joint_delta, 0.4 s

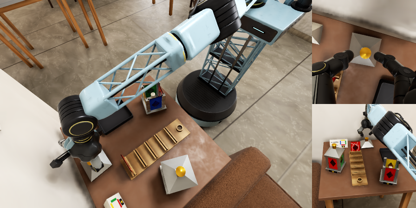R joints -17 82 -49 35 55 56 69, 1091 70 115, 33 1 -94, 15 -99 4, 44, tips 0 -35 176, 30 125 157, 0 32 178, -30 125 157. Torso joints 589. Camera 949 326 718, -31 -39 -87, -76 65 -2

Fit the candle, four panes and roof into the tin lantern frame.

R515529507471498488509501t500499500i500500500m500500500r500500500
